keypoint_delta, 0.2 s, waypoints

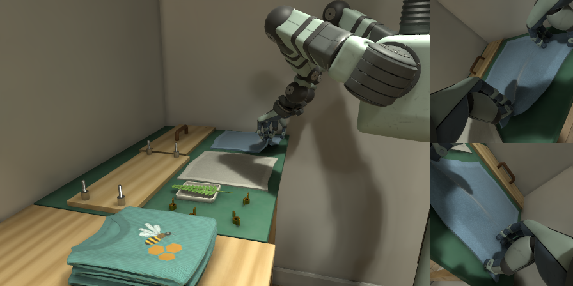R 244 363 1218, -4 100 3, -92 -5 38, 40, tips 12 11 104, 18 64 106, 3 64 105, -11 64 102. L 186 328 1063, -2 100 1, 83 2 -56, 0, tips 13 -30 104, 17 -41 105, 3 -42 104, -10 -39 103. Base. Camera 378, 0 31 95, 100 1 0

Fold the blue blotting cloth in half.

R499503500484500508522502493t500505500i500490499m500493500r500492500 L500500500504501497496501502t501484494i499513495m500501499r500500500 B501500500
